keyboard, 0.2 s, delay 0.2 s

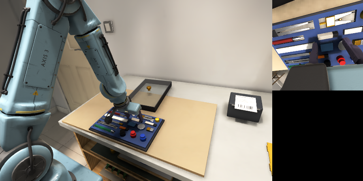R -89 437 568, 16 95 26, 87 -1 -49, 60. Base. Camera 499, -6 48 88, 99 12 0

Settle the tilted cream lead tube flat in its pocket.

> d3 f6 w4 i1
